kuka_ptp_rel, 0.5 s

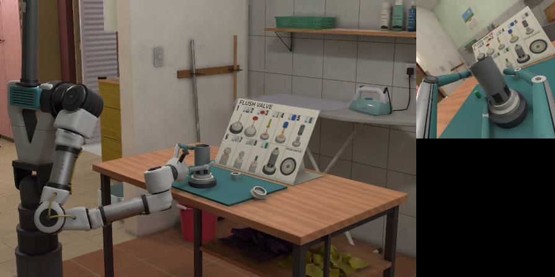R joints -26 -1 51 124 -77 50 -105, 406 -419 102, 99 12 -2, 5 -50 -87, 86, tips 0 -47 199, 49 27 200, -40 23 199. Torso joints 277. Base. Camera -1396 -1639 671, 82 53 -22, 55 -84 0

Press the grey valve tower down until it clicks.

PTP_REL {A1 -3.54, A2 1.24, A3 3.27, A4 3.33, A5 1.00, A6 0.52, A7 4.03}
GRIP(90.6)
SET_index({index_x -5.6, index_y -3.2, index_z 0.2})
